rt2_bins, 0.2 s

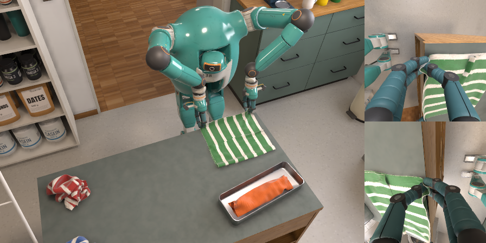R 335 -142 881, 34 0 -94, -94 1 -34, 0, tips 0 -4 146, 12 4 147, -12 4 147. L 332 119 886, 20 0 -98, 98 -1 20, 0, tips 0 2 145, 12 -1 146, -12 -5 147. Base. Camera 1281 -576 2101, -62 22 -76, 34 94 -1

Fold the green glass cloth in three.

0 132 128 139 127 130 128 255 128 128 128 128 128 128 128 128 128 131 129 138 128 128 128 254 128 128 128 128 128 128 128 128 128 128 128 128
